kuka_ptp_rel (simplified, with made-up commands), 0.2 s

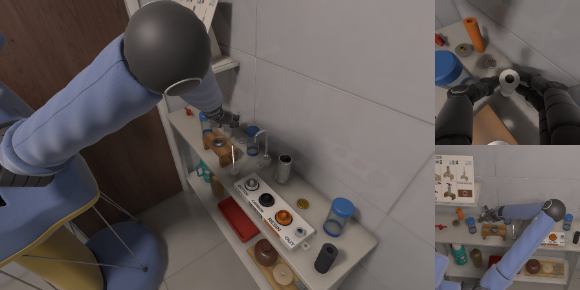R joints -42 135 22 123 -10 -10 -152, 793 -231 99, 57 40 -71, 58 -82 0, 30, tips 0 -25 176, 15 27 178, -15 27 178. Torso joints 544. Base. Camera 227 -919 716, 45 62 -65, 76 -65 -9

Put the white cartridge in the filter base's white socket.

PTP_REL {A1 1.48, A2 -0.36, A3 -0.25, A4 0.16, A5 -0.67, A6 1.00, A7 0.30}
GRIP(13.4)
SET_middle({middle_x 0.0, middle_y -1.8, middle_z -0.2})
